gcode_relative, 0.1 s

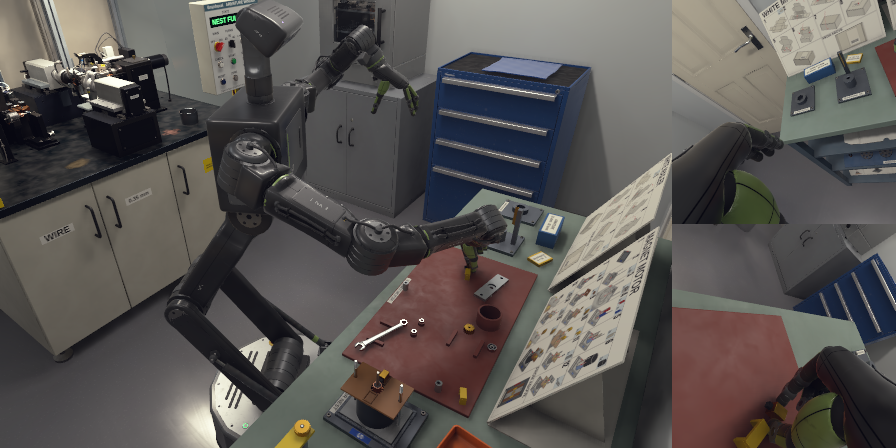R 566 -55 24, 20 4 -98, -25 97 -1, 5, tips 15 32 124, 15 61 126, 7 44 74, -10 40 66, -21 39 59. L 333 304 306, 0 0 -100, -100 0 0, 96, tips 15 12 123, 21 -106 124, 4 -106 125, -13 -107 122, -28 -104 102. Base. Camera 376 -1083 775, -13 84 -53, 99 15 -1

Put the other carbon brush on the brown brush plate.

T1 G91 G1 X0.0 Y0.0 Z0.0 A0.0 B0.0 C0.0 S0.0
T1 M100 (thumb) 0.0 1.4 0.0
T1 M100 (index) 0.5 -2.0 0.0
